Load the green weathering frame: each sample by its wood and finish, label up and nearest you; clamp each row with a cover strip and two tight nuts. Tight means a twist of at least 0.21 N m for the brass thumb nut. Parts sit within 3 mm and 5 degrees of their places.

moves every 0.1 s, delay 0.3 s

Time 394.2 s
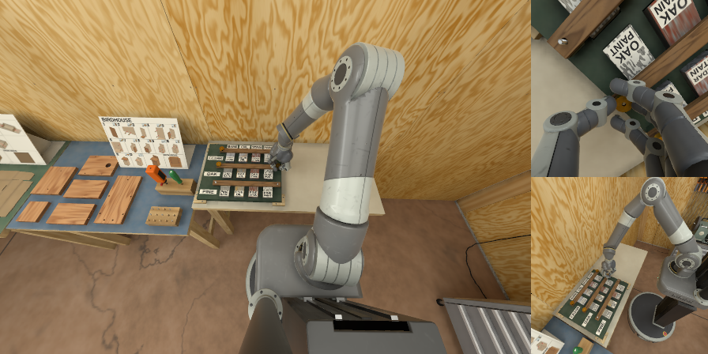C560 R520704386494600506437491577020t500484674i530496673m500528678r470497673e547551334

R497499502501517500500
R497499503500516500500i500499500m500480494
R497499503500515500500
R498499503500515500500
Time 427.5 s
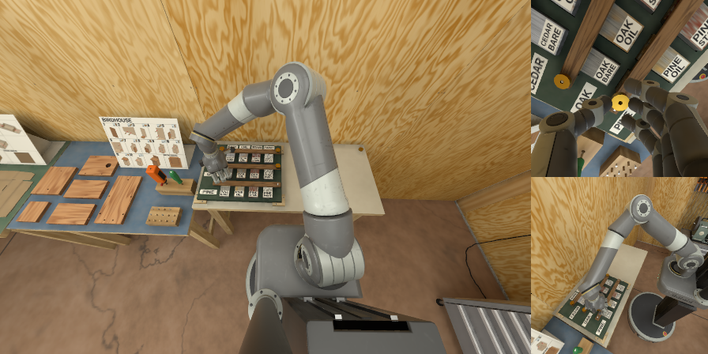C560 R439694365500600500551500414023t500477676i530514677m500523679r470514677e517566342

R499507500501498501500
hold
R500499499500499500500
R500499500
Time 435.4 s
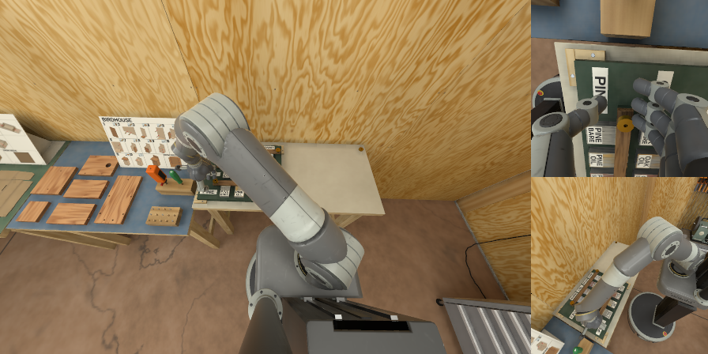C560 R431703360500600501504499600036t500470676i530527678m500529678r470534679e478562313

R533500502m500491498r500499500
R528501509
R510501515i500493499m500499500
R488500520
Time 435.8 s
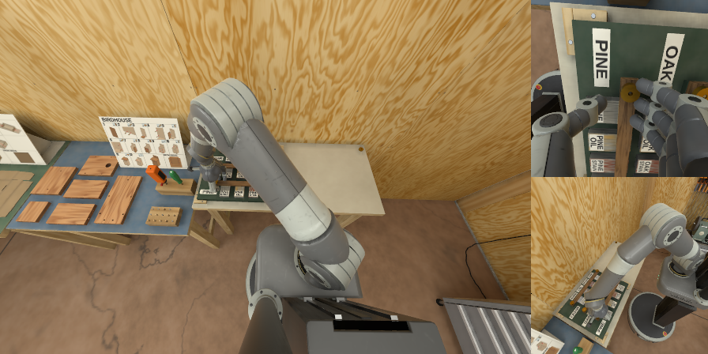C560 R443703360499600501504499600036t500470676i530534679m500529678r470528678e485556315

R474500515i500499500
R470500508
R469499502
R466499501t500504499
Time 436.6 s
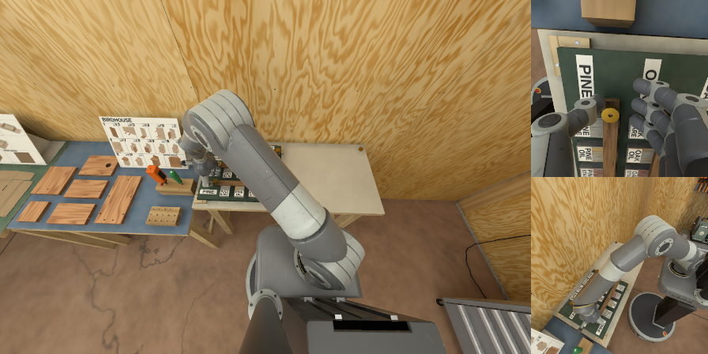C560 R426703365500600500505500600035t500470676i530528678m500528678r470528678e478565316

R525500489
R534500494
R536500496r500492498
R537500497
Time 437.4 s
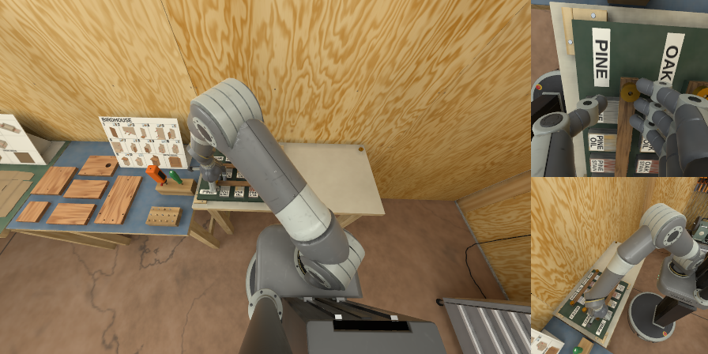C560 R443703360499600501504499600036t500470676i530534679m500529678r470527678e485556315

R484501514i500499500
hold
R500499501
hold
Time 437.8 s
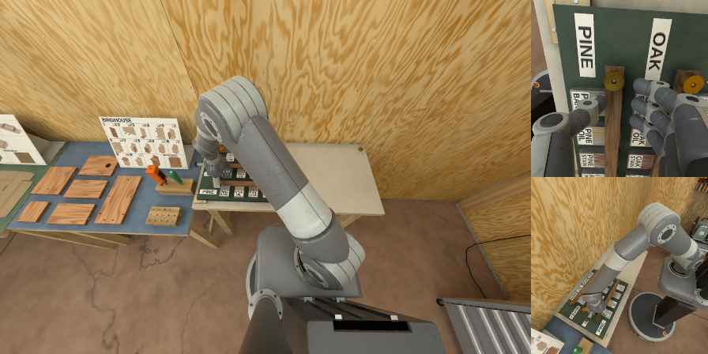C560 R443704366500600500505500600035t500470676i530528678m500528678r470528678e486559318

R499500500
R489500501
R477499502
R470500501
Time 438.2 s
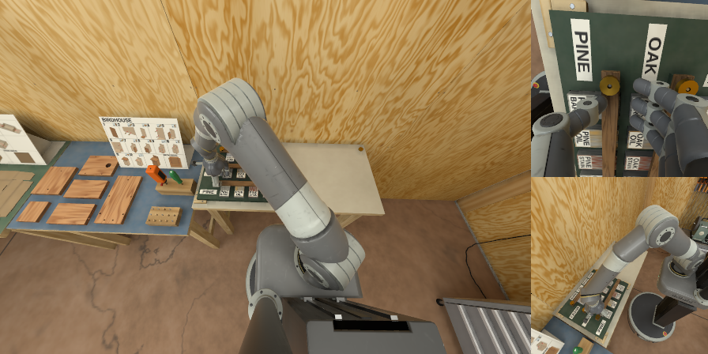C560 R442703367500600500505500600035t500470676i530528678m500528678r470528678e485559318

R465500501t500503499
R468500496t500506499
R474500486t500504499
R494499481t500501500
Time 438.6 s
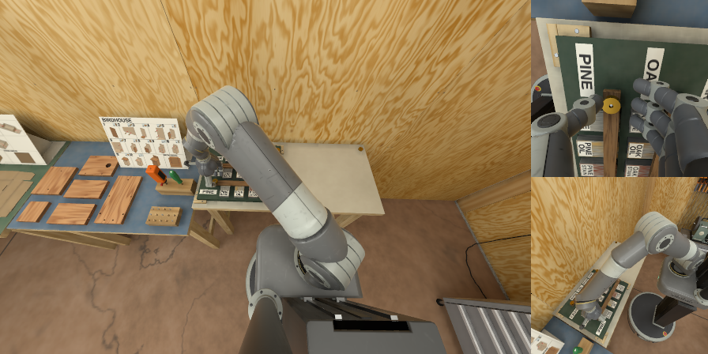C560 R429704367500600500504500600037t500468676i530528678m500528678r470528678e480564317

R517500482
R537500489
R549500494
R546499502r500494499
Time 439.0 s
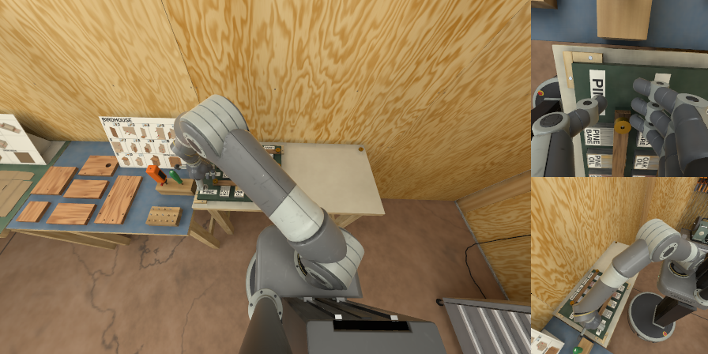C560 R429703360500600501504499600035t500470676i530528678m500528678r470534679e478563314

R538500508m500492498r500498500
R517501515m500497499
R490500520
R474500515
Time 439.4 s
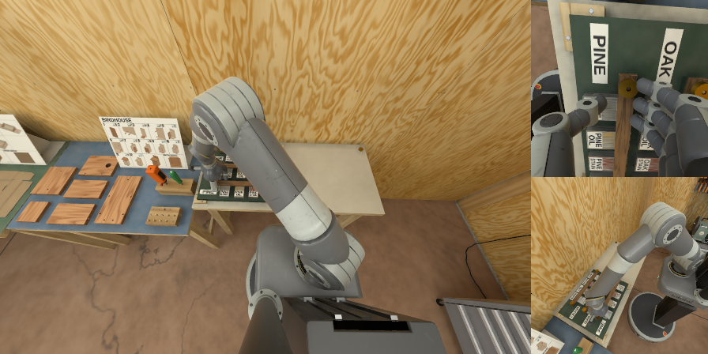C560 R445703361500600501504499600036t500470676i530530679m500529678r470528678e486556316

R470501507
R470500501
R466499501t500504499
R468500496
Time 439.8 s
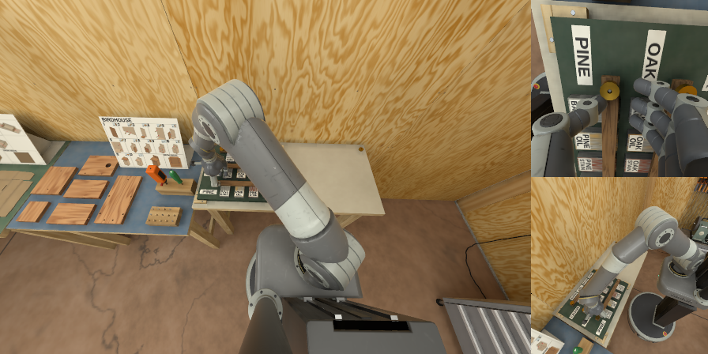C560 R436704367500600499504501600039t500465677i530528678m500528678r470528678e482562319

R474500487
R491499482
R511499483
R526499489
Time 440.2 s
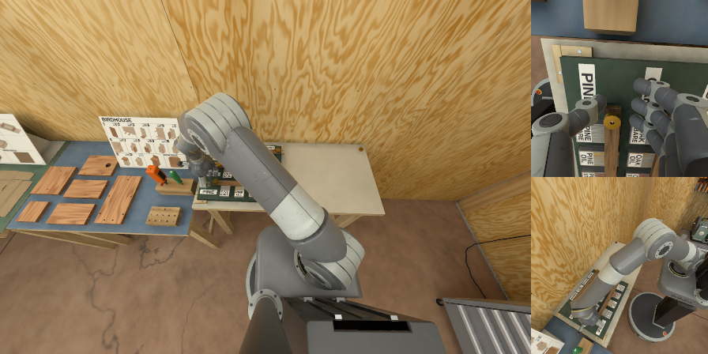C560 R425704364500600500505500600035t500469676i530528678m500528678r470528678e477566315

R534500494r500497499
R536501496r500492498
R537501497
R533500501m500491499r500499500
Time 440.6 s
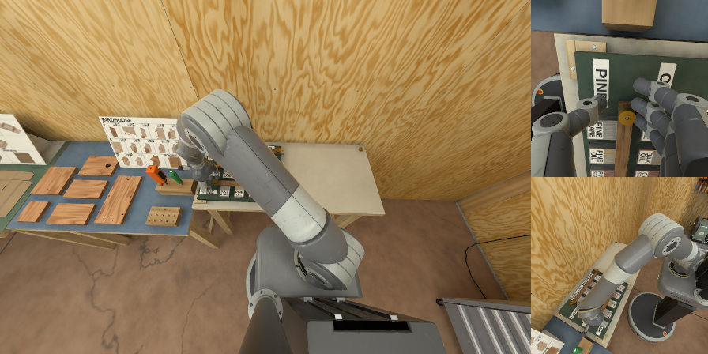C560 R432703360499600501504499600039t500470676i530528678m500532679r470531679e480560313

R528500508
R510500515i500493498m500499500
R488500521m500501500
R474501516i500499500
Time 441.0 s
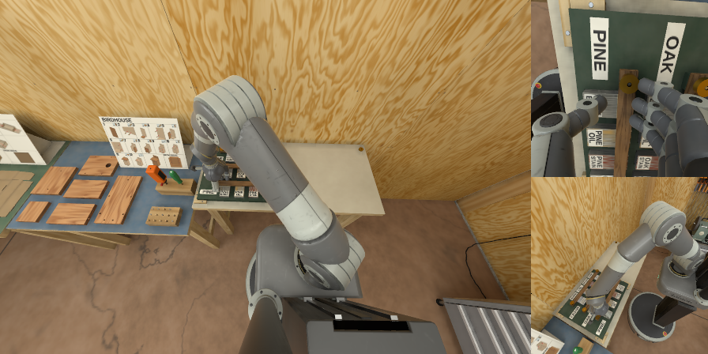C560 R447703362500600500505500600034t500470676i530529678m500527678r470528678e486556316

R470500508
R469499501
R465498501
R468500496t500506499
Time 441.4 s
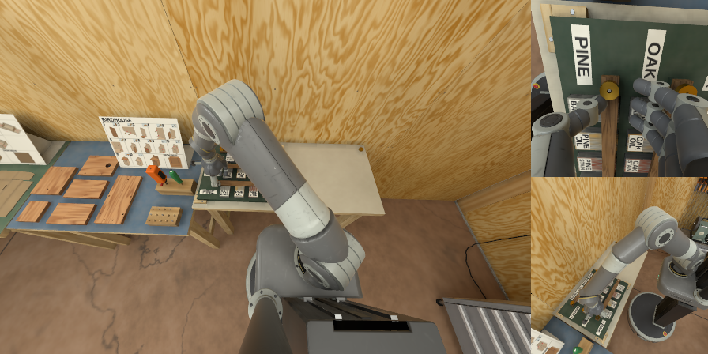C560 R436704367501600499504501600040t500465677i530528678m500528678r470528678e482562319

R474500487
R491499481t500501500
R511500482
R526500489
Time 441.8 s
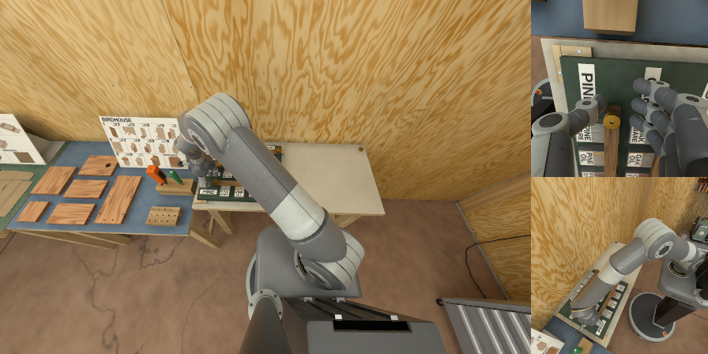C560 R425703364500600500505500600035t500470676i530528678m500528678r470528678e476566315

R534500494
R536500496r500492498
R537501497
R533501502m500491498r500499499
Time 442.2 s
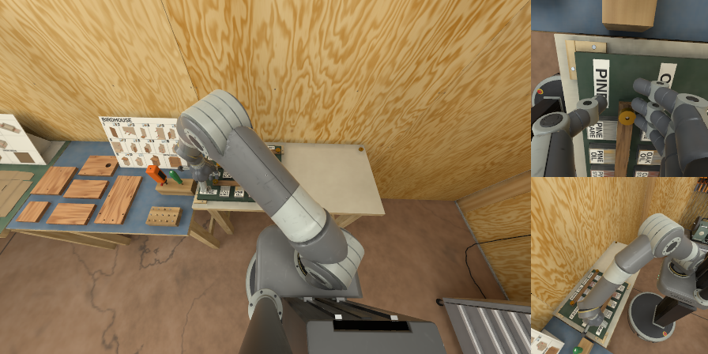C560 R434703360499600501504499600042t500470676i530528678m500535679r470530679e480560313

R528500509
R510500515i500493498m500498500r500501500
R488500520m500501500
R474501509i500499500
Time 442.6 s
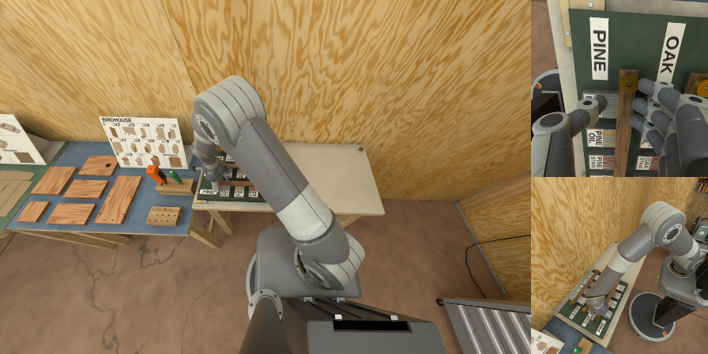C560 R446703361500600500504500600035t500470676i530530679m500528678r470527678e486556316

R470500494m500501500
R480499490i500501500
R493499495
R500500500
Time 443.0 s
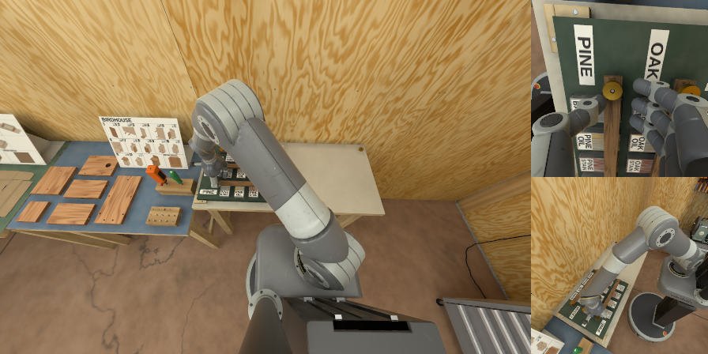C560 R437704364500600500505500600035t500470676i530528678m500528678r470528678e483560317

hold
R501500500
R511500504
R523500509
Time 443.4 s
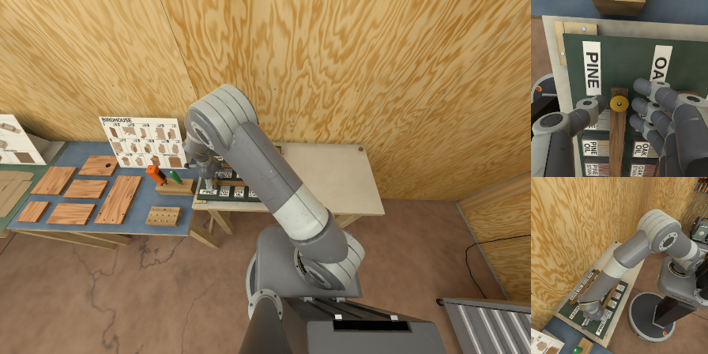C560 R435703363500600500505500600035t500470676i530528678m500528678r470528678e481561316

R511499510
R486499509
R470500505
R465500501
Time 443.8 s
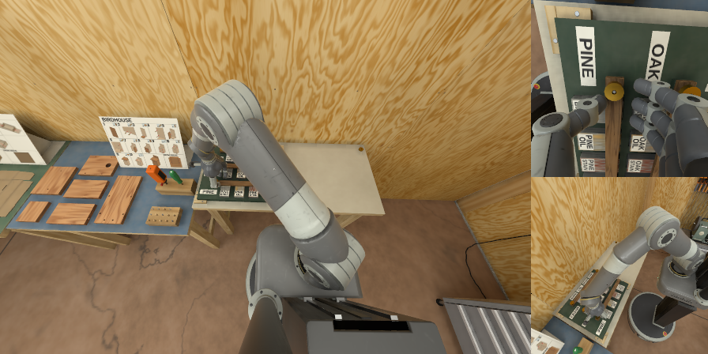C560 R440703366500600500505500600035t500470676i530528678m500528678r470528678e484560318

R468500496t500507498
R474500487
R490499482t500501499
R510500482
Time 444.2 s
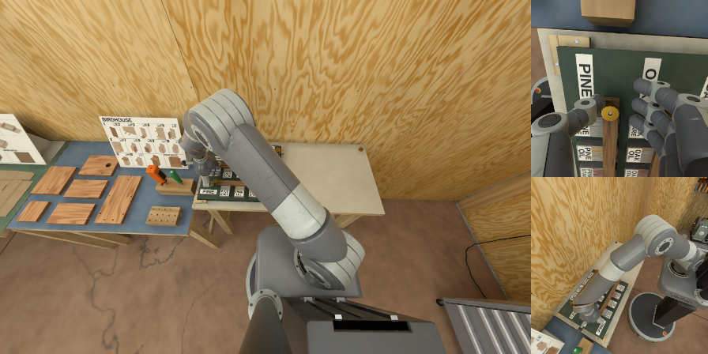C560 R426703366500600500504500600036t500469676i530528678m500528678r470528678e478565316

R525500489
R533500494
R536500496r500492499
R537501497m500495499r500497499
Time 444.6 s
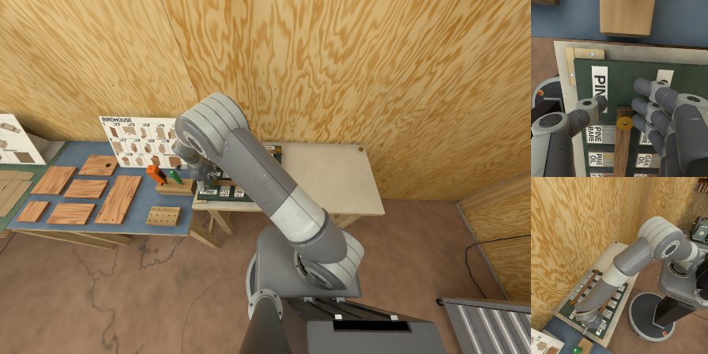C560 R429703360500600501504499600035t500470675i530528678m500528678r470534679e479562313

R533500502m500491498r500499500
R528500509i500495499m500496499
R509500516i500492499m500499500
R487500520i500497500
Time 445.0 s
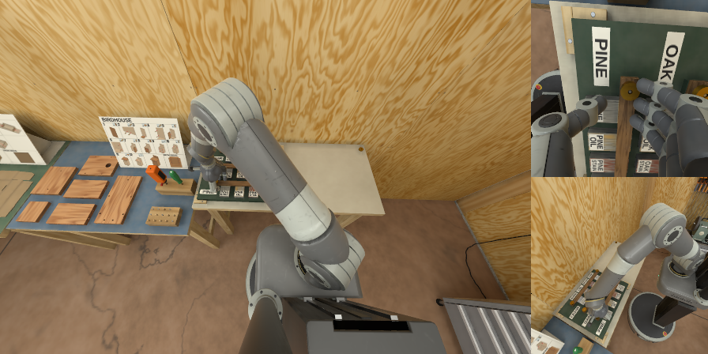C560 R445703361500600501504499600035t500470675i530532678m500528678r470528678e485556315

R473501509
R470500494i500501500
R480499490
R493499495
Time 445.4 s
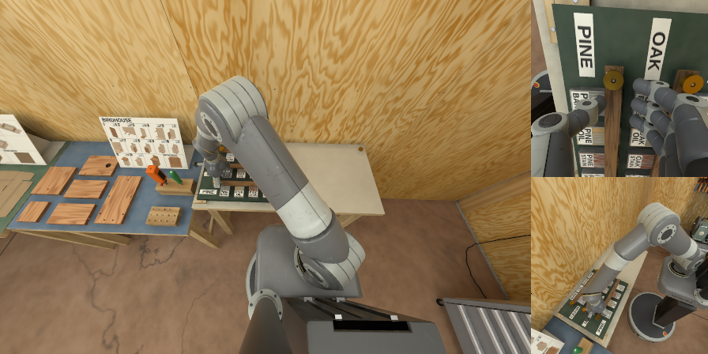C560 R439704365500600500504500600035t500470675i530527678m500528678r470528678e485560318

hold
R500500501
hold
R500500500500495500500
